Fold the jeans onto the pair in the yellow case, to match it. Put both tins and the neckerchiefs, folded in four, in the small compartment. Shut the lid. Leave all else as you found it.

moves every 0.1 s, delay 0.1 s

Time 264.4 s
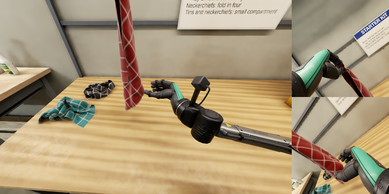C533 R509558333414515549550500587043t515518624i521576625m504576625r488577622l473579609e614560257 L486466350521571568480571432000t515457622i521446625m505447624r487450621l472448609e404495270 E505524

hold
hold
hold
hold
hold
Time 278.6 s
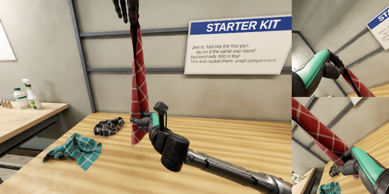C521 R488556344415521549550500587000t515540625i521554626m504553626r488550622l472550610e593570272 L492471350500571571500571429000t515457622i521446625m505447624r487450621l472448609e418491274 E508512

Rt500507499i500493498m500494499
Rt500509497i499493498m500497498
Rt501518493i498489496m500494497
Rt502526489i498485494m501492496
Rt503527489i498485494
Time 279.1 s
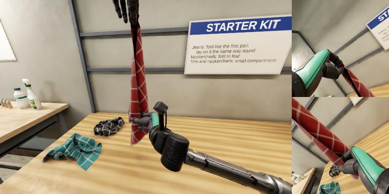C521 R488556344415521549550500587000t514539626i521552626m504551626r488547622l472549609e593570272 L492471350500571571500571429000t515457622i521446625m505447624r487450621l472448609e418491274 E508512

hold
hold
hold
hold
hold
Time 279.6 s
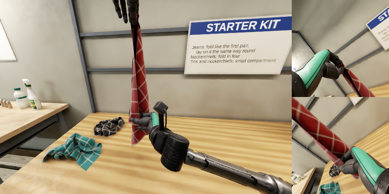C521 R488556344415521549550500587000t514540625i519553626m504551626r488547622l472549609e593570272 L492471350500571571500571429000t515457622i521446625m505447624r487450621l472448609e418491274 E508512

hold
R501500499t504529487i501482493m500492495 Lt503482492i499514494m500503498
R502499498t505532486i501481492m500491495 Lt503480491i499515494m500504498
R504499496t505533485 Lt503479490
R506498496500500499500 Li498516493r500501500
R510497494500499496500 L499500500499499497500l500501500
R513495492501498493500 L499500500498498493500
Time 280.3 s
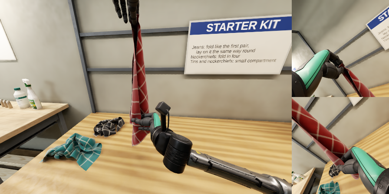C521 R490556342416522549550499587000t513540625i519553626m503551626r488547622l472549609e595569271 L492471350500571570500570429000t514456622i520445625m504447623r487450622l472448609e418491274 E508512

R519494490501497492500e521484490 L498501501498497491500
R523493489501497492500e525482486 L497502502498497492500i501517493
R527492487501497492500e527482482 L496503502498498492500t505479490
R528491486501497492500e527482479 L496503502497498492500m500504498
R528491487501497491500e525482477 L495503502497498492500i500517493
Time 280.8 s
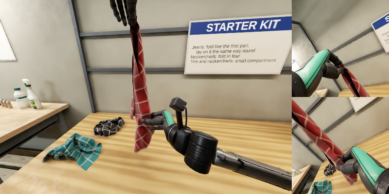C521 R502553336417533546545491589000t513540625i519553626m503551626r488547622l472549609e609560262 L491472350509573568514566427000t514456622i520445626m504447624r487451621l472449609e417492275 E508512

R526490488501497491500e522481477 L495503502498498492500m500505498
R524490489500497490500 L495505502498497491500
R523489490501497488500 L496505502497497491500i498517493
R522488492501496487500 L496505503497498491500r500501500
R522488493501496487500 L496506503497498491500e495502499
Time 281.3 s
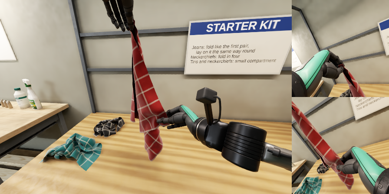C521 R516549330423548542538481591000t513540625i519553626m503551626r488547622l472549609e619550251 L489475352517574565528559424000t514455622i521445626m504448624r487451621l472449609e416494276 E508512

R522487494501496488500 L495507502498498492500i499518493
R522486493501496488500 L494507502498497492500l500501500
R522485493501496487500 L495509502497497491500
R521484494501496487500 L495510503497498491500t504480491i493514494m501505498
R520484495501496487500 L495510503497498491500i492512495
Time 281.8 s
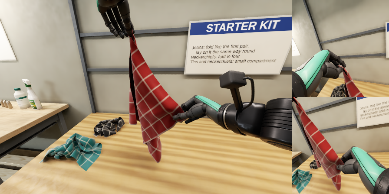C521 R528542326433564538526472592000t513540625i519553626m503551626r488547622l472549609e624543241 L487479353527574562540550423000t514454621i528450625m504447624r487452621l472450609e412497276 E508512

R519483495501496487500 L495510503497497491500i493513494
R518482495501496488500 L495510502498497492500i495516493m500507497r500501500l500501500
R517482495501496488500 L495511502498498492500
R515481495501496488500 L495512502497498491500
R514479495501496488500 L496513502497498490500t508480490i503519492
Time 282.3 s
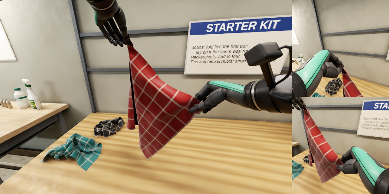C521 R538533323447577535512466593000t513540625i519553626m503551626r488547622l472549609e625538237 L485485355536571560551539423000t510453621i516445626m503446625r487452622l472451609e409501277 E508512

R513478496501496488500 L496514502497497490500
R513477496501496488500e499487502 L496515502497497491500
R512475496501496488500 L495516501497498491500e491507498
R511473496501497488500 L495518501497498491500
R510472496501497488500 L495518501497497491500
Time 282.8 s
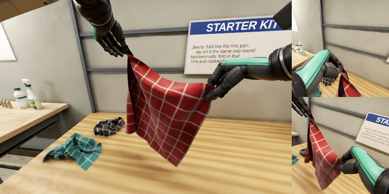C521 R546521321463586534498463593000t513540625i519553626m503551626r488547622l472549609e623532238 L483493356546567558560525424000t510453621i517445626m503446626r487453621l472451609e404505277 E508512

R510471497501496489500 L496520502497497491500
R509470497501496489500 L496520501497498491500
R508471497502497489500 L496519501497498491500
R504481498501498493500 L497512500
L499504500
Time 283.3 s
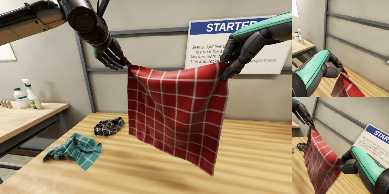C521 R551506319479592534484462591000t513540625i519553626m503551626r488547622l472549609e620525244 L481503356554562557566511426000t510453621i517445626m503446626r487453621l472451609e400511278 E508512

hold
L501499500500500500500
R501500500
hold
hold
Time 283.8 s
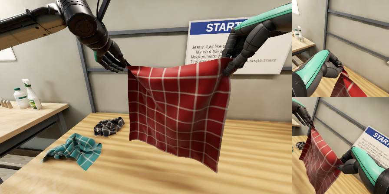C521 R551506319480592534484463591000t513540625i519553626m503551626r488547622l472549609e620525244 L481504356554562557566511426000t510453621i517445626m503446626r487453621l472451609e400511278 E508512

hold
hold
hold
hold
hold
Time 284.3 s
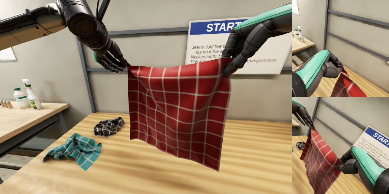C521 R551506319479592534484463591000t513540625i519553626m503551626r488547622l472549609e620525244 L481504356554562557566511426000t510453621i517445626m503446626r487453621l472451609e400511278 E508512

hold
hold
hold
hold
hold
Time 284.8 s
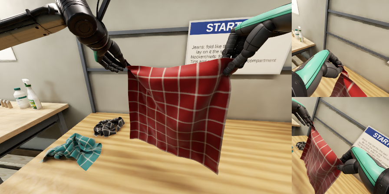C521 R551506319479592534484463591000t513540625i519553626m503551626r488547622l472549609e620525244 L481504356554562557566511426000t510453621i517445626m503446626r487453621l472451609e400511278 E508512

hold
hold
hold
hold
hold
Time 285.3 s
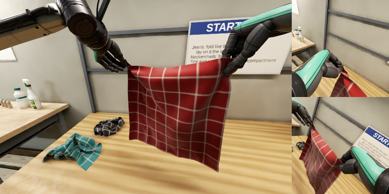C521 R551506319479592534484463591000t513540625i519553626m503551626r488547622l472549609e620525244 L481504356554562557566511426000t510453621i517445626m503446626r487453621l472451609e400511278 E508512

hold
hold
hold
E500501
E495516
E485543
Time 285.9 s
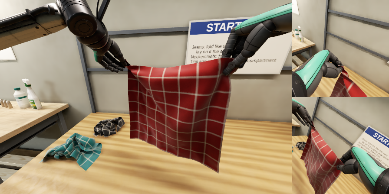C521 R551506319479592534484463591000t513540625i519553626m503551626r488547622l472549609e620525244 L480503356554562558567511426000t510453621i517445626m503446626r487453621l472451609e400511277 E508513

E475571
E471584
E474574
hold
hold
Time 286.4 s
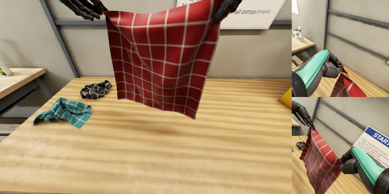C542 R539497327475592531472463589000t513540625i519553626m503551626r488547622l472549609e617517261 L464495355546562564575511435000t510453621i517445626m503446626r487453621l472451609e394503267 E501533

hold
hold
hold
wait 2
R500509496 L498510496
R500519492 L496520493
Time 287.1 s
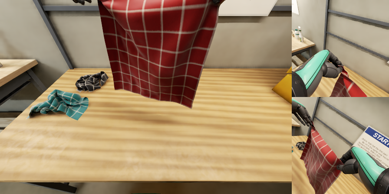C544 R538498327475592531472463588000t513540625i519553626m503551626r488547622l472549609e617517262 L463496355545562564576511436000t510453621i517445626m503446626r487453621l472451609e393503266 E500535

R500523492 L496524493e490509493
R500521493 L497524495e492507494
R500521495 L498523497
R500521497 L498522498
R501521498 L498522499
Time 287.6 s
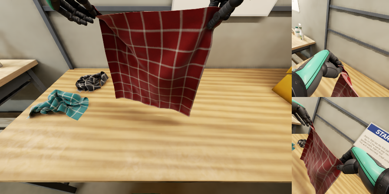C543 R538511324475592531472462588000t513540625i519553626m503551626r488547622l472549609e621522256 L461509352545562564576511436000t510453621i517445626m503446626r487453621l472451609e389508263 E500535

R501520499 L499521500
R501519501 L500520501
R501519502 L501520503
R502519505 L502518505
R503518507 L503518507e501502503
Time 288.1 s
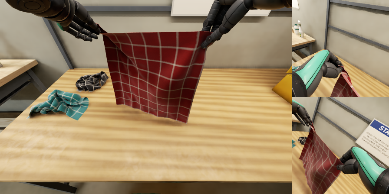C543 R539521325475592531472463588000t513540625i519553626m503551626r488547622l472549609e624526252 L461520354546562564576511436000t510453621i517445626m503446626r487453621l472451609e387512264 E500535

R504517509 L503517509
R504516509 L503516510
R504516510 L504516510
R504516512 L504515511
R505514514 L505514514
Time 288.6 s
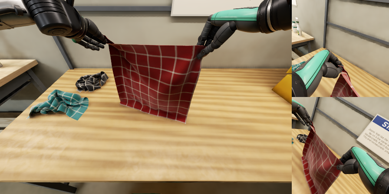C543 R541530331475592531472463588000t513540625i519553626m503551626r488547622l472549609e625529250 L463529359546562564576511436000t510453621i517445626m503446626r487453621l472451609e389514267 E500535

R506514515 L506514515
R507513516 L506514516
R506513516 L506513517
R506513517e499500502 L506513517e510499510
R506513517 L506512517
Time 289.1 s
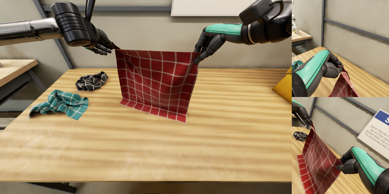C544 R544538340475592530472463588000t513540625i519553626m503551626r488547622l472549609e624531251 L467536368546562564576511436000t510453621i517445626m503446626r487453621l472451609e394515273 E500535

R507513517 L506512516
R507514516 L506513516
R506513516 L506514517
R506514517 L506514517
R506514517 L506513517
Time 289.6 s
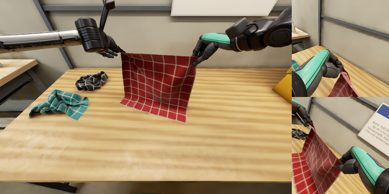C544 R548545349475592531472463588000t513540625i519553626m503551626r488547622l472549609e624533254 L470544377546562564576511436000t510453621i517445626m503446626r487453621l472451609e399517280 E500535

R507514517 L506513517
R507513517 L506513517
R507513517 L506513517e513502510
R506512517 L506512517
R506512516 L506511516
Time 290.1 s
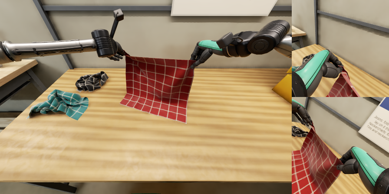C544 R551552359475592531472463588000t513540625i519553626m503551626r488547622l472549609e622535257 L474551387546562564576511436000t510453621i517445626m503446626r487453621l472451609e406520285 E500535

R506512516 L506512516
R506512516 L506511516
R506511516 L506511515
R506511515 L505511515
R506510515 L505511515
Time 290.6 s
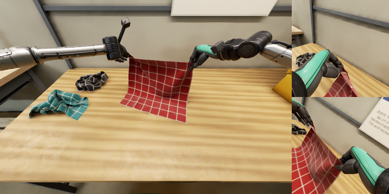C544 R554558367475592530472463588000t513540625i519553626m503551626r488547622l472549609e620537262 L477557396546562564576511436000t510453621i517445626m503446626r487453621l472451609e413524290 E500535

R506510515 L506510515
R506511515 L506509515e515505507
R506511515 L506509516e517503507
R506510516 L505510516
R506510517 L506510516
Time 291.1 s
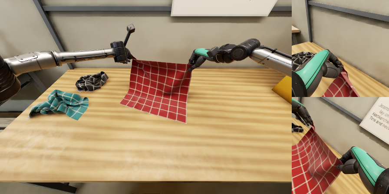C543 R558564376475592531472463588000t513540625i519553626m503551626r488547622l472549609e617539266 L480563405546562564576511436000t510453621i517445626m503446626r487453621l472451609e422527294 E500535

R507510517 L506510517
R507509518 L507509518
R507509519 L507509519
R507509519e490501513 L507509519
R508509520 L507509520
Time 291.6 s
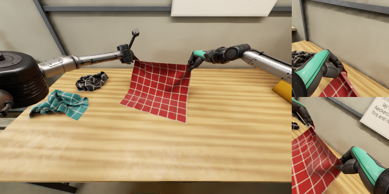C543 R561570386475592531472463588000t513540625i519553626m503551626r488547622l472549609e612541272 L484569415546562564576510435000t510453621i517445626m503446626r487453621l472451609e434532298 E500535

R507508519 L507508519
R504505511 L504504512
R502501503
hold
R500499499
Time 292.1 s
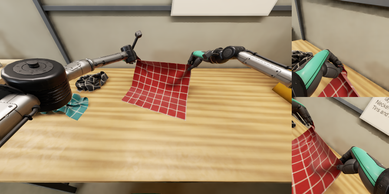C544 R563572392475592531472463588000t513540625i519553626m503551626r488547622l472549609e608542276 L486571420546562564576510436000t510453621i517445626m503446626r487453621l472451609e443536298 E500535

hold
hold
hold
hold
hold
R498502490502500500500 L498501492
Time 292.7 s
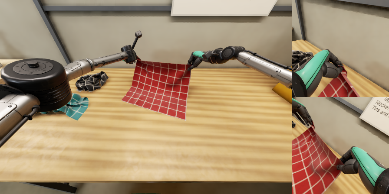C544 R563572392475592531472463588000t513540625i519553626m503551626r488547622l472549609e608542276 L486571420546562564576511436000t510453621i517445626m503446626r487453621l472451609e443536298 E500535

R496506481504500500500 L496502484499500501500e476491498
R494508476504500500500 L494502480e473490497
R494507477504500501500 L494503480499501500500e475493496
R494508479503500501500 L494504482498501500500
R494510480503500501500 L493506483498501501500
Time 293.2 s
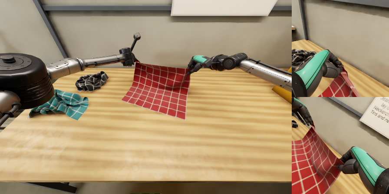C543 R561576382475589537473457586000t513540625i519553626m503551626r488547622l472549609e616543266 L483572412546563563575511435000t510453621i517445626m503446626r487453621l472451609e430532297 E500535

R494509481503500501500 L494507483
R495508482503500501500 L494506484499501500500
R495509483502500500500 L495506484499501500500
R495510484502500500500 L495508484
R495509485502500501500 L495509485499500501500
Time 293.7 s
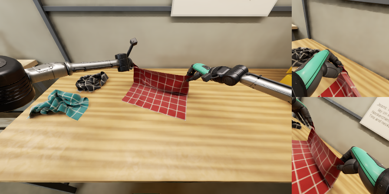C543 R558581373474587542473452584000t513540625i519553626m503551626r488547622l472549609e620546259 L481576403546564561574510434000t510453621i517445626m503446626r487453621l472451609e421533294 E500535

R495509486502500501500 L494510486e489498496
R495510486502500500500 L494510485499501500500
R495511485502500500500 L495510485499501500500
R495510485502500501500 L494510485
R495510485502500501500 L495510485499501500500
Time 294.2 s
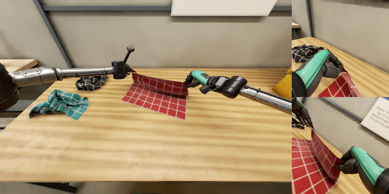C544 R555586365473585545474448582000t513540625i519553626m503551626r488547622l472549609e622549253 L478581395546566560574510433000t510453621i517445626m503446626r487453621l472451609e414533291 E500535

R495511485503500500500 L495510484498501500500
R495511484503500500500 L494511484
R495512484503500501500 L494512484499500501500e491500495
R495512484503500501500 L494513483499501501500
R495512483503500501500 L495513483
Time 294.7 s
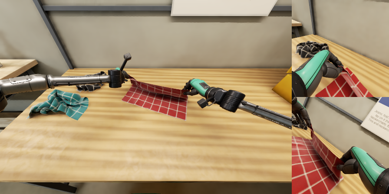C544 R552592357473582550475444579000t513540625i519553626m503551626r488547622l472549609e623554247 L475587386545567559573509433000t510453621i517445626m503446626r487453621l472451609e408534288 E500535

R495512483503500501500e501506490 L494514483
R494512484503500501500 L494513484499500500500
R494512485503500500500 L494513484498501501500
R496512485503501500500 L494513484
R496512485503501501500 L495513484499501501500
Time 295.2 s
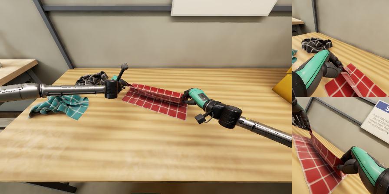C544 R550598349472579554476439576000t513540625i519553626m503551626r488547622l472549609e624558241 L471595377546569557572509431000t510453621i517445626m503446626r487453621l472451609e403537285 E500535

R495512485504500501500 L495513485e490511492
R495512485504500501500 L494512485498501500500e490511491
R496512486504500501500 L494513485e491507492
R496511487504500500500 L495511485499501501500
R497508491 L497508490499500501500
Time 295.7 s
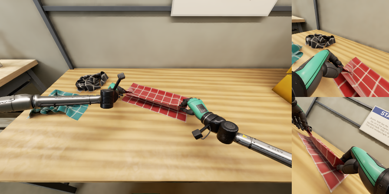C543 R547605341471575560477434571000t513540625i519553626m503551626r488547622l472549609e622564234 L469602369546570555571508430000t510453621i517445626m503446626r487453621l472451609e398541281 E500535

hold
hold
hold
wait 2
R500499500t505526489i501484494m501493496r500501500l500501500 Lt507486494i503516494m501506497r500498500l500498501
R500498500t503509496i502496498m501501499r500507500l499506500 L499500499t505501500i503505498m501499499r500492500l500492501
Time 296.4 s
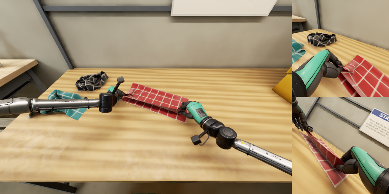C543 R546606340471574561477433571000t513540625i520553626m503551626r488547622l472549609e622565234 L468603367545571554571508430000t511453621i518445626m503446626r487452621l472450609e398541281 E500535

R500498500t502503499i501498499r500506500l500505500 L499500498t504508503i502500499l500493500
R500498500t501495499i499506499m501507500r500510500l500511500 L499500498t503515503i500493499m501493500r501492500l500489500
R500497499t501499499i499502499m500503500r500503500l501504500 L499500498t503511503i501496499m500498500r500496500l500495500
R499497496499500500500t501493499i499508499m500508500r500506500l501506500 L498499498t501511501i501492500m500493501r500492500l500493500
R499498492498501500500t500497500i500502500m500502500r500502500l500502500 L496499497t500502500i500498500m500499500r500496500l500497500
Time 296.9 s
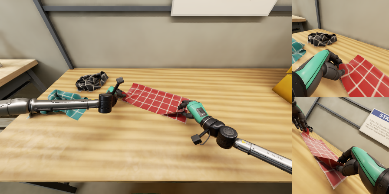C544 R546605339471574560477434571004t515538624i521557625m504557625r488556622l473559609e623564234 L467603366545571554571508430012t515467625i521440625m504440626r488442621l472439609e397541280 E500535

R498497488498500499500t500493500i500507500m500507500r500508500l500507500 L493498498t500505499i500493500m500493499r500492500l500492500
R496497484498500499500t500497500i501503500m500503500r500504500l500504500 L490498498t500500499i500499500m500499500r500498500l500498500
R497497481498500499500t500494500i500506500m500506500r500507500l500507500 L489498498t500505500i500494500m500494500r500494500l500494500
R498497480498500500500t500497500i500502500m500502500r500502500l500503500 L488498497t500503500i500498500m500498500r500497500l500498500
R499495484498500500500t500496500i500503500m500503500r500504500l500504500 L488497497t500505500i500495500m500495500r500495500l500495500
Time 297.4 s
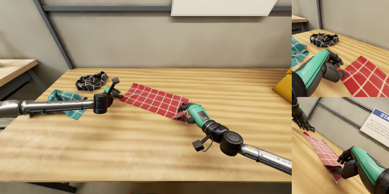C544 R545604331472577558476436574020t515530624i521564625m504564625r488565622l473567609e625557232 L462602365545571554571508430024t515472624i521434625m504434625r488433621l472431609e394541276 E500535

R500495488497500499500t500497500i500502500m500502500 L488496498t500502500i500498500m500498500r500498500l500498500
R503494492495499497500t500495500i500504500m500504500r500504500l500504500 L489495498500501502500t500504500i500496500m500496500r500496500l500496500
R505491495494498496500t500497500 L490494497501502505500
R506488496493498495500t500495500i500505500m500505500r500505500l500505500 L490492497502502506500t500505500i500496500m500496500r500495500l500495500e494492494
R505486495493498495500t500497500i500503500m500503500r500503500l500503500 L490489497502502506500t500503500i500498500r500498500l500498500
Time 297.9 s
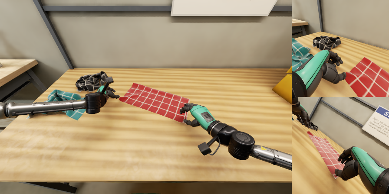C544 R547600326476583550472445579029t515525624i521569625m504569625r488570622l473572610e628546232 L456600364542572554569513429033t515477624i521429625m504429625r488428621l472426610e390539272 E500535

R506483496493497495500t500495500i500505500m500505500r500505500l500505500 L490486497501502506500t500505500i500496500m500496500r500496500l500496500
R507480496493497495500t500497500i500503500m500503500r500502500l500502500 L489484497501502507500t500502500i500498500r500498500
R508478496493498495500t500495500i500505500m500505500r500505500l500505500 L489482497502502507500t500504500i500496500m500496500r500496500l500496500
R508478496492498495500t500497500i500502500m500502500r500502500l500502500 L489481496502502506500m500498500
R508476496492498495500t500494500i500505500m500505500r500506500l500506500 L490480496502502506500t500505500i500495500m500496500r500496500l500496500
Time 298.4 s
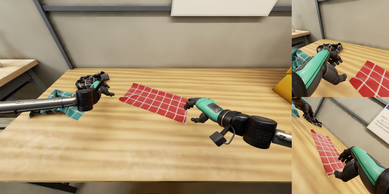C543 R551590323482591537464459584042t515519624i521575625m504575625r488576622l473578610e629531231 L450591362536575555565523427044t515482624i521424625m504424625r488423621l472421610e385535267 E500535

R508476496493498496500i500504500m500504500 L491480497501502506500i500497500
R505484498 L494487498
hold
R500500500499500500500
L501499501
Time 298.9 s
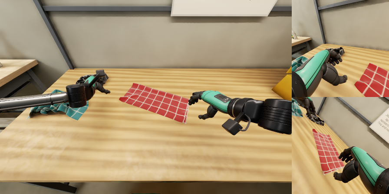C543 R553584322486594531461466585050t515514624i521579625m504579625r488580622l472582610e628523230 L447586361532577555562527426050t515486624i521421625m504421625r488421621l472418610e383533264 E500535

R500500500500500500500
hold
hold
B501501500
B505509500
R500500500 B511521499
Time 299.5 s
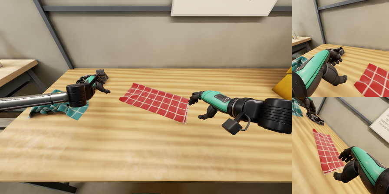C543 R553584322485594531461466585050t515514624i521579625m504579625r488580622l472582610e627523230 L447585361532577555562527426050t515486624i521421625m504421625r488421621l472418610e382533265 E500535

B517532498
B518534499
B514527499
B507514499
L507495496501500501500
